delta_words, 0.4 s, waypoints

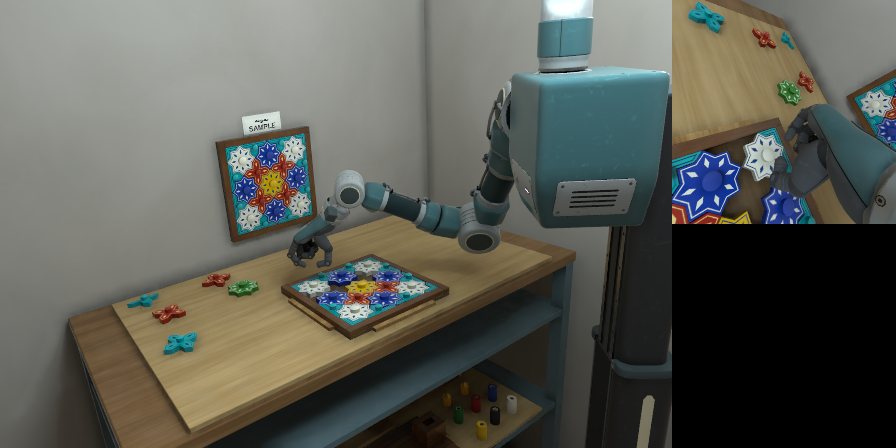R -98 500 1133, 0 100 0, -97 0 26, 14, tips 18 27 106, 18 68 108, 6 43 73, -10 41 64, -22 40 58. Base. Camera 580, -3 33 94, 100 8 0

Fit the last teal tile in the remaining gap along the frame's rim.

R right 1 up 1 away 2 tipaway 0 close 1t500500500i500500500m500500500r500499502l501500502 B510509500
